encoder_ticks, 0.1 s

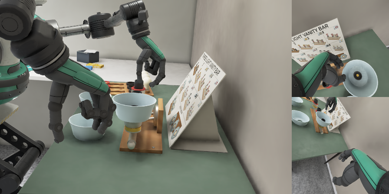R joints 111 100 -73 104 116 -83 -35, 424 -441 232, 1 -1 -100, 74 67 0, 62, tips 14 8 124, 23 85 125, 6 85 126, -10 40 66, -22 39 60. L joints 113 31 -79 99 82 -89 84, 534 9 208, -23 -28 -93, -94 -18 29, 26, tips 14 -26 124, 23 -67 125, 6 -67 125, -10 -40 66, -21 -39 59. Torso joints 157. Base. Camera 534 -945 457, 0 95 -30, 100 2 6
3312,3187,1216,3228,3367,1102,1652,62,14,8,124,23,85,125,6,85,126,-10,40,66,-22,39,60,3329,2401,1145,3172,2976,1034,3008,26,14,-26,124,23,-67,125,6,-67,125,-10,-40,66,-21,-39,59,157,0,0,2048

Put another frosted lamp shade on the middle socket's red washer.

3313,3187,1217,3227,3367,1101,1653,62,15,8,124,23,85,125,6,85,126,-10,41,65,-21,39,60,3350,2468,1155,3317,2995,976,3059,26,14,-26,124,23,-67,125,6,-67,125,-10,-40,66,-21,-39,59,156,0,0,2048
